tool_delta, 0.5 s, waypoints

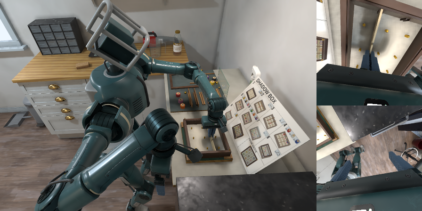R -8 523 285, 0 100 1, -17 1 -99, 110. L 235 775 624, -1 100 0, -100 -1 -2, 3. Base. Camera 834, -3 67 74, 100 5 0

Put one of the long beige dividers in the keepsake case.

R500500500 L500500501500500500513 B500500500
